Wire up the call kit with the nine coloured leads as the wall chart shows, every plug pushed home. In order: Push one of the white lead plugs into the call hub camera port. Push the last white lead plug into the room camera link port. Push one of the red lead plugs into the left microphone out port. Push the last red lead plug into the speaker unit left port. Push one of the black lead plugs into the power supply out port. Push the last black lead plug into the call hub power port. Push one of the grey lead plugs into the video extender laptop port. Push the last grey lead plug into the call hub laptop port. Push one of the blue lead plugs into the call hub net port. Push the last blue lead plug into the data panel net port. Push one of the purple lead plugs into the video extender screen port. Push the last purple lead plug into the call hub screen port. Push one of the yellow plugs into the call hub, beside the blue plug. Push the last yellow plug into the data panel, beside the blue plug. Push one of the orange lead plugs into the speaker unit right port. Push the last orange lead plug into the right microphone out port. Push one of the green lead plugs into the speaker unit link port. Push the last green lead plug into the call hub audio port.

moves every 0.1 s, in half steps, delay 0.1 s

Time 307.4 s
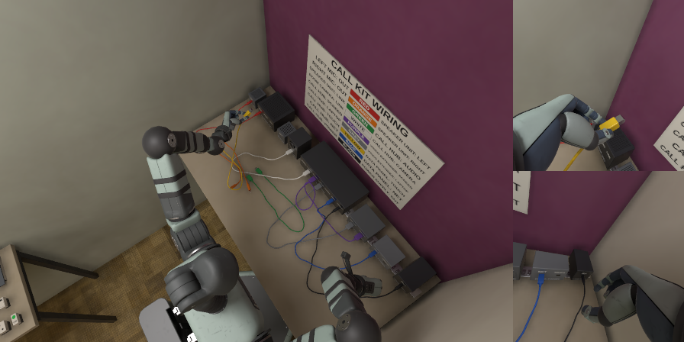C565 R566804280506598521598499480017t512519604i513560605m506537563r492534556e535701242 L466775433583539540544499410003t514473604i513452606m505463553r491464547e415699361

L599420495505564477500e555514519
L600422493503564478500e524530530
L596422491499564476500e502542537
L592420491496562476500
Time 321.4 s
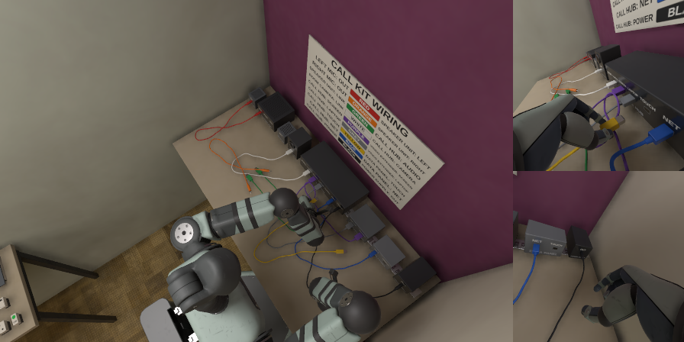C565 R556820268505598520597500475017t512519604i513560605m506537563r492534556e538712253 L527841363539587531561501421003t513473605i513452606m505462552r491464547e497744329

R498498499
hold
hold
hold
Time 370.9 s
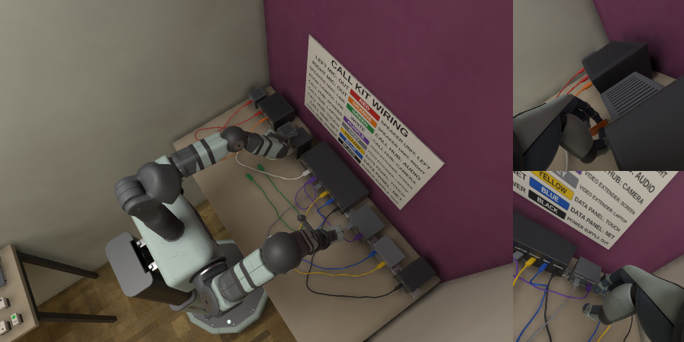C565 R538804321496598521597499525012t512522604i512557605m506537562r492534555e496693283 L492847444524595519562500422003t514474590i516455592m506462553r491464547e456754393

L501498503t503492497i502510494
Lt503490496i502511493
Lt503489495i503512492
Lt503487494i503513491
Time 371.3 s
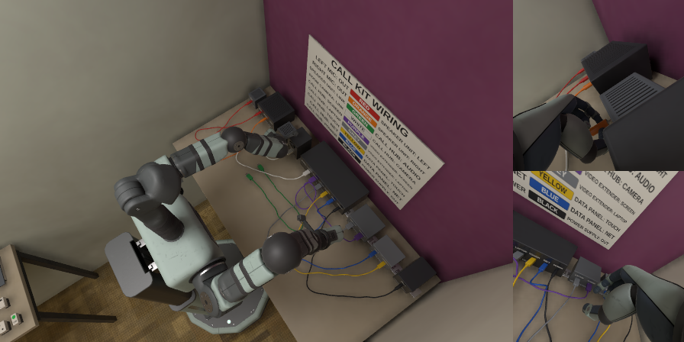C565 R538804321496598521597499525012t512522604i512557605m506537562r492534555e496693283 L492847444524595519562500422002t514474590i516455592m506462553r491464547e456754393

Lt504484492i504516488
L503498499i504516488
L506498502t504482491i504517487
L508498503
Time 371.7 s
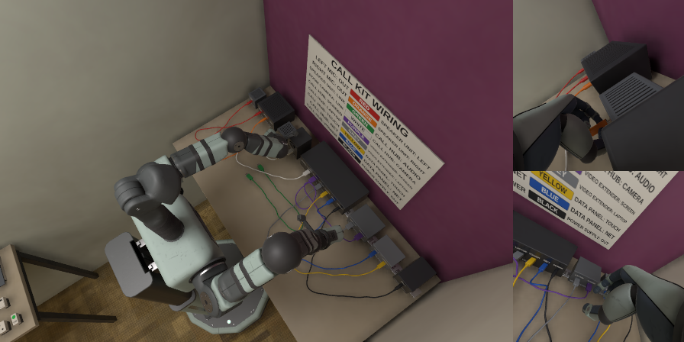C565 R538804321496598521597499525012t512522604i512557605m506537562r492534555e496693283 L493847444524595519562500422002t514473590i516455592m506462553r491464547e456755393

L512496503
L512496501
L513496502
L517496504
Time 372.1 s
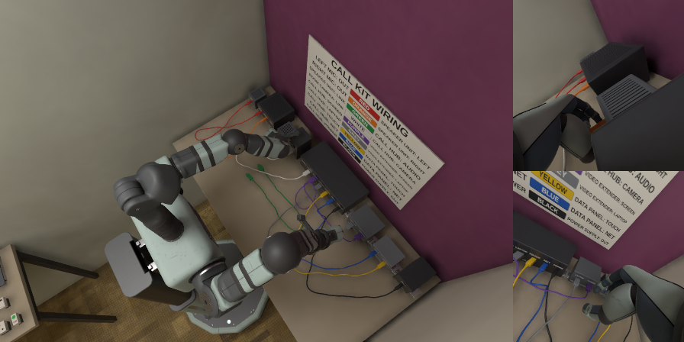C565 R537804321496598521597499525012t512522604i512557605m506537562r492534555e496693283 L494847445524595519562500422001t514473590i516455592m506462553r491464547e457756392

L519496503
L521496505
L521496502
L521494502
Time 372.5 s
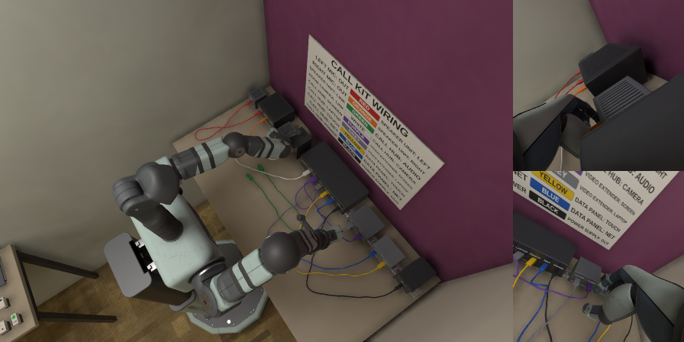C565 R537803322496598521597499525012t512522604i512557605m506537562r492534555e496693283 L495847446523595519563500422001t513472589i516454592m506462553r491464547e457759390

L522494503
hold
hold
hold
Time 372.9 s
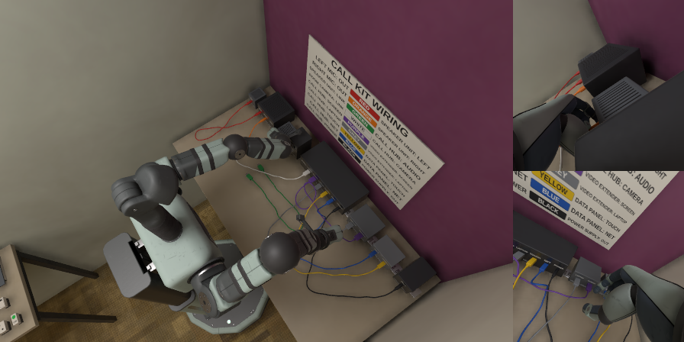C565 R537803321496598521597499525012t512522604i512557605m506537562r492534555e496693283 L496847446523595519563500422000t511471589i515454592m506462553r491464547e457761389

L513494499500502500500t503492497i502511495
L508492498499502502500t501500500i500501500
L502494497498502503500t500501500i500500499
L499494494498500503500i500501499
L494496494498500503500t500502500i500501499
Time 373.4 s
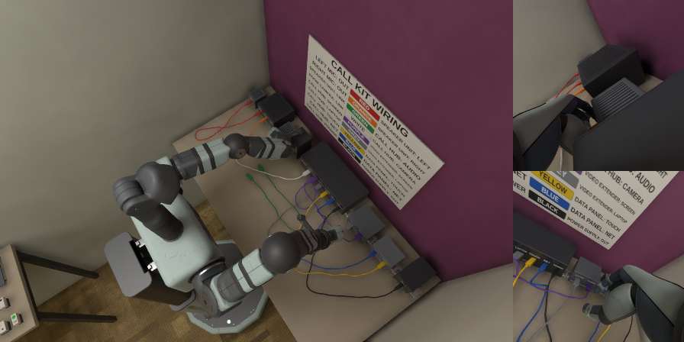C565 R538804322496598521597499525012t512522604i512557605m506537562r492534555e496693283 L496846446522596518562501422002t511471589i515451594m506462553r491464547e458760389

L494494494496500502500t500502500i500501499
L494490494496500502500t500505501i500498498
L493486493498500503500t501506501i499494497m500501504r500501504
L485474490t502504501i499493497m500502506r500502505
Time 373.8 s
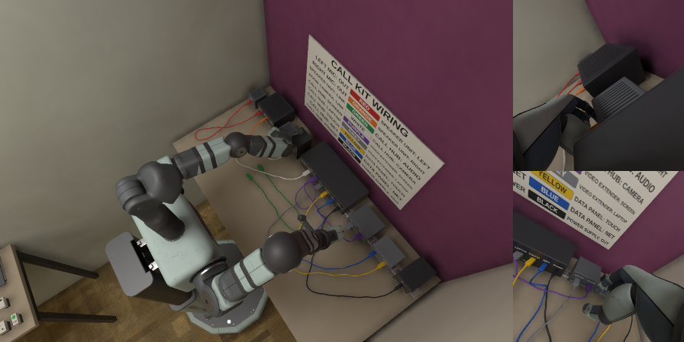C565 R538804321496598521597499525012t512522604i512557605m506537562r492534555e496693283 L496846445520597516562500422006t511474589i515449593m506462553r491464547e458758390

L474462485t503501501i500496499m500501506r500502506
L456450473t502499501m500500505r500501505
L444444462i500501501m500499504
L449452465t501499500r500500502
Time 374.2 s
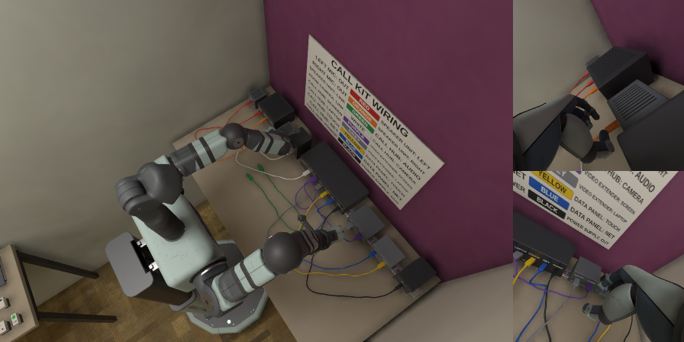C565 R538804321496598521597499525012t512522604i512557605m506537562r492534555e496693283 L491838441519597516562501422011t514477590i515444591m506464559r491466553e456746394

L462468474
L478484485499500502500r500500501
hold
hold
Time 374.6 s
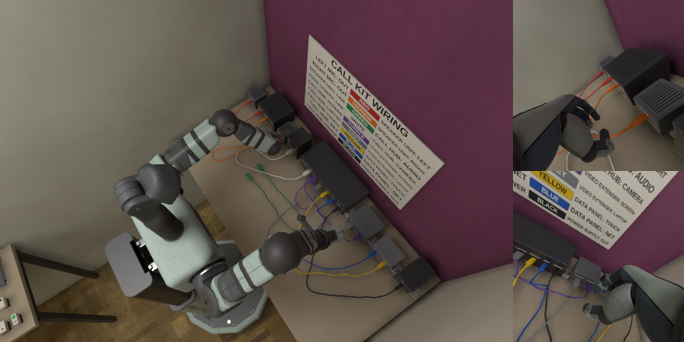C565 R537804321496598521597499525012t512522604i512557605m506537562r492534555e496693283 L483831436519597516562501422010t514476590i514444592m506463562r491466555e451734397

L497500501
hold
hold
Lt500501501i500499501
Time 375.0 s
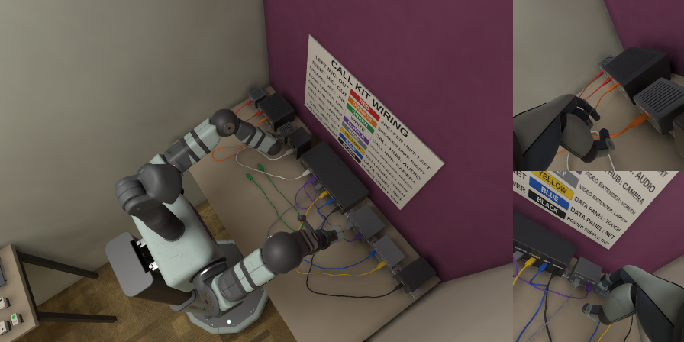C565 R538804321496598521597499525012t512522604i512557605m506537562r492534555e496693283 L483831436519597515562501422010t514476590i514444592m506463562r491466555e451734397

Lt500506507i498493508
Lt500518513i498480513
Lt501526513i499473511
Lt500528506i500476504
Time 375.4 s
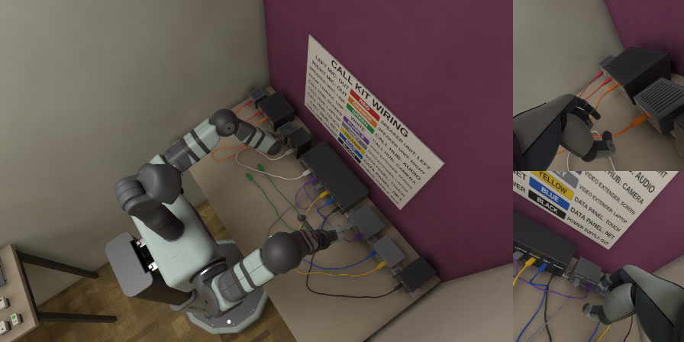C565 R538804321496598521597499525012t512522604i512557605m506537562r492534555e496693283 L483831436519597515562501422020t515482597i513436600m506463562r491466555e451734397

Lt498518500i501486499
Lt498509498
hold
hold
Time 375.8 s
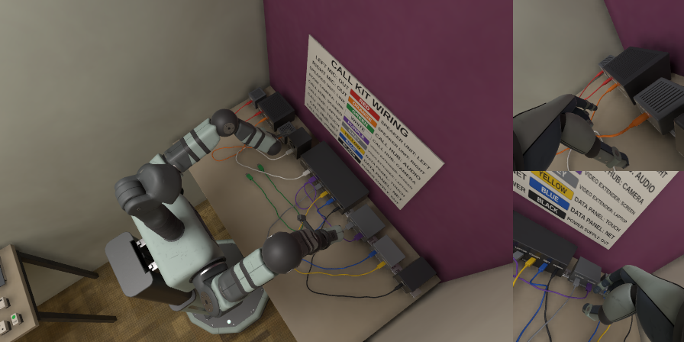C565 R538804321496598521597499525012t512522604i512557605m506537562r492534555e496693283 L483831436519597515562501422059t514509604i513412604m506463562r491466555e451734397

hold
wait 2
L497498498500498500500t500499501
L491500499501490498500t500491501i500504501
L487502498502480497500t500488501i500507501
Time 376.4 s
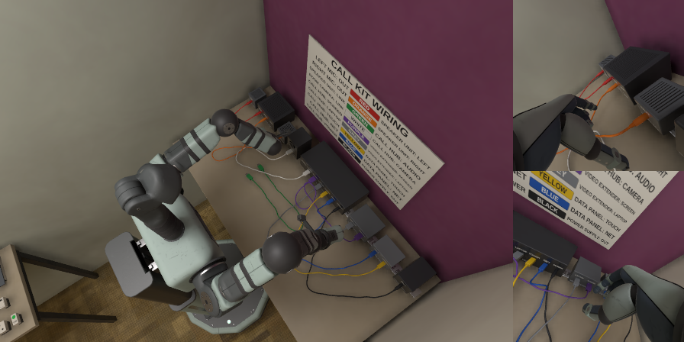C565 R538804321496598521597499525012t512522604i512557605m506537562r492534555e496693283 L482831436518597516563501423060t513510603i513411604m506463562r491466555e451734397

L476506496503464495500t500486501i500509501
L467508495506452494500t500488500i500508500e514528490
L463510494509444494500t500488500i500506499e516526484
L463510494511440495500t500488500e518524476
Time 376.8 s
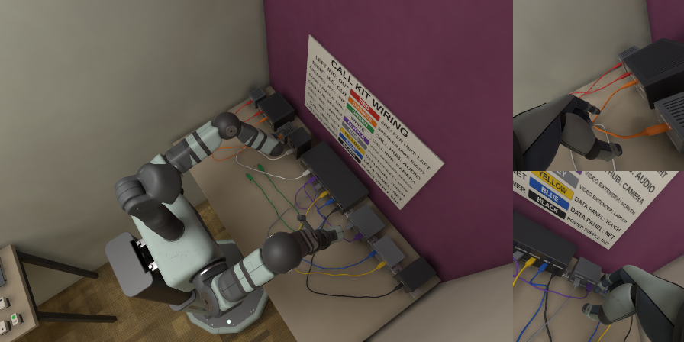C565 R538804321496598521597499525012t512522604i512557605m506537562r492534555e496693283 L477832436516596525583500445038t513494605i513424607m506463562r491466555e453737396

L460510495511438495500t500490500i500504499e522530474
L462508496512438496500t500497500i500507499e516532480
L462506496511438498500t500499500i500509500e514536483
L462506496510438499500t500498500i500510500e511540488
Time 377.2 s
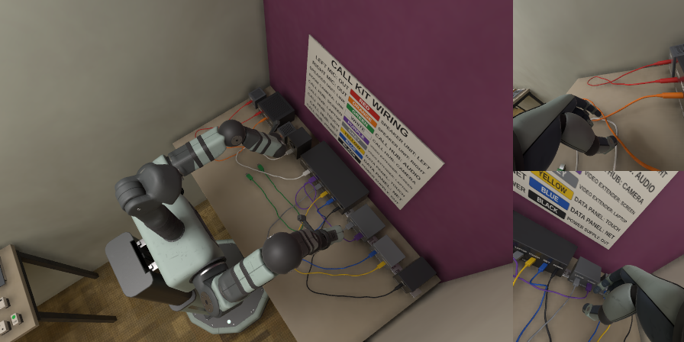C565 R538804321496598521597499525012t512522604i512557605m506537562r492534555e496693283 L469835435504593538599500489025t513484605i513431605m506463562r491466555e456743392

L462506496512440501500t500494499i500506500e508544488
L462506496511440502500t500501500i500501500e506550492
L465508495511442502500t500499500i500501500e504554493
L466512497509446504500t500492499i501511498m500500499r500500499e499556494
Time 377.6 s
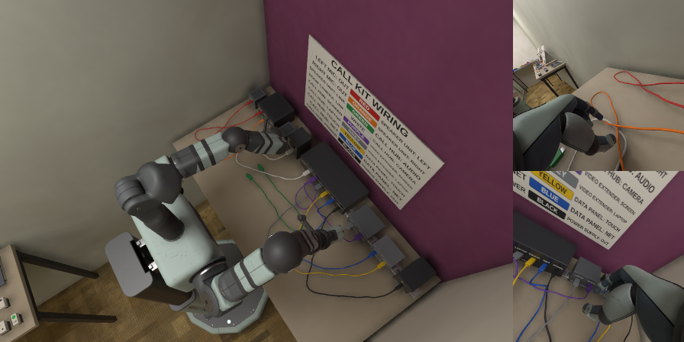C565 R538804321496598521597499525012t512522604i512557605m506537562r492534555e496693283 L460836435484589542594500534019t513482604i513438605m506463562r491466555e458751390

L474510499507460504500t499500500i500501500m500500501r501500500e500544493
L482508498503474502500i499499500e497534498
L488502497502486501500t500504501r500500501
L492500497
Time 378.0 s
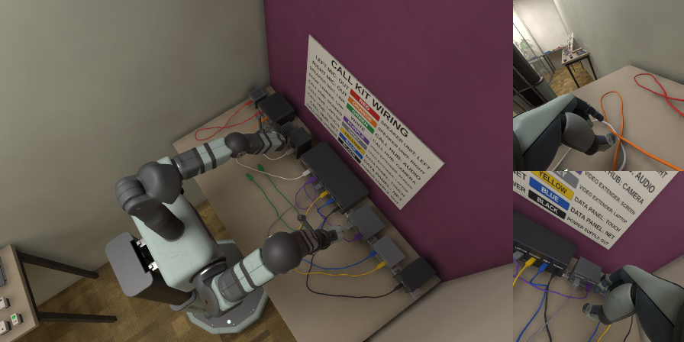C565 R538804321496598521597499525012t512522604i512557605m506537562r492534555e496693283 L456838435471587540581500558017t512481604i513440605m506463563r492466555e457759390

hold
hold
B500499500
B500492500
B501480500
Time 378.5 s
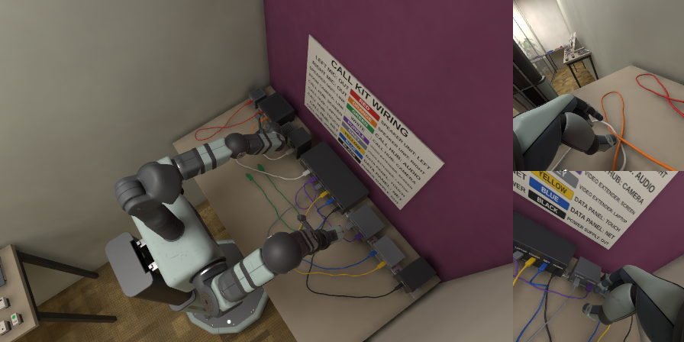C565 R538804321496598521597499525012t512522604i512557605m506537562r492534555e496693283 L455838435470587540581501559018t513482605i512439605m506463563r492466556e457760390

B501466499
B502455498
B502449498
B502448499
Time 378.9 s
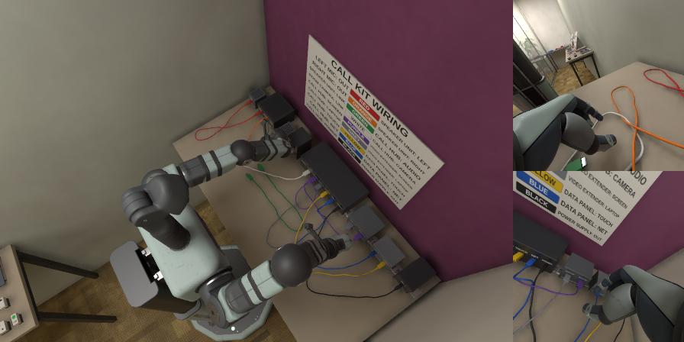C565 R545803311496598521597499525012t512522604i512557605m506537562r492534555e504693272 L463839424471587540581501559018t513482605i512439605m506463563r492466556e465760379

B502453499
B501461499
B501473499
B501488500
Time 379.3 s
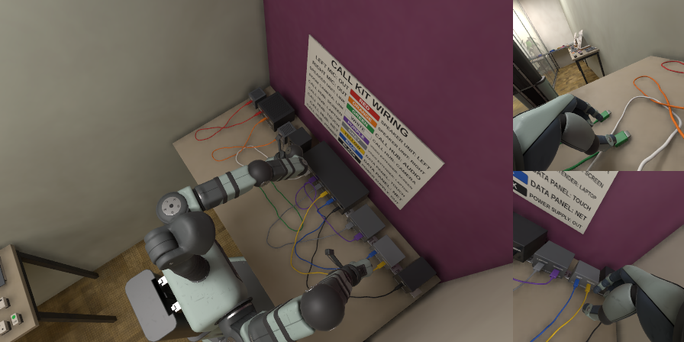C565 R558804292495598521597499524012t512522604i512557605m506537562r492534555e516693255 L477838406470586541581501558018t513482605i512439605m506463563r492466556e478760362

hold
hold
hold
hold
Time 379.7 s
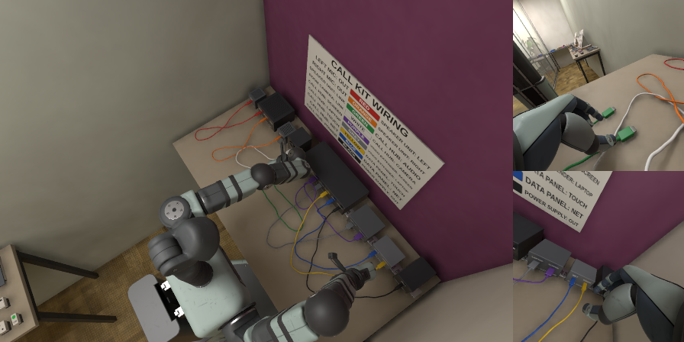C565 R559804291496598521597499524012t512522604i512557605m506537562r492534555e517693253 L478839405471587540581501558018t513482605i512439605m506463563r492466556e479760360

hold
hold
hold
hold
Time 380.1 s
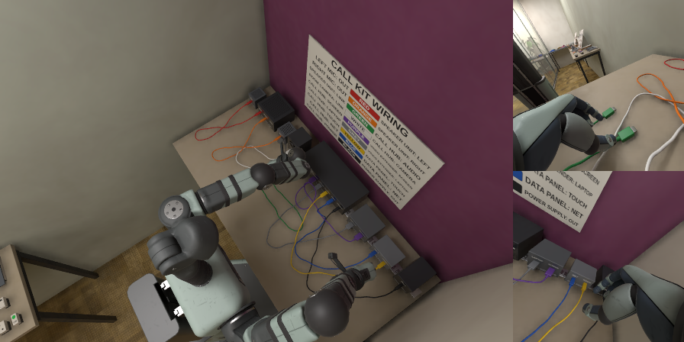C565 R560804290496598521597499524012t512522604i512557605m506537562r492534555e518693253 L478838404470587540581501558018t513482605i512439605m506463563r492466556e479760360

L487510513500502500500t500498500i500501500
L479522524i500502500
L470534535501504498500
L466544540501506498500
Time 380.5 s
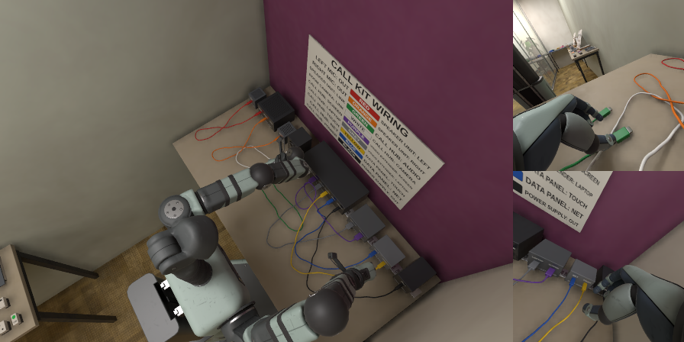C565 R560804291496598521597499524012t512522604i512557605m506537562r492534555e518693253 L476841407471587540582501558017t513481605i512440605m506463563r492466556e478763361

L476544529
L487538513
L494526501
L499514494
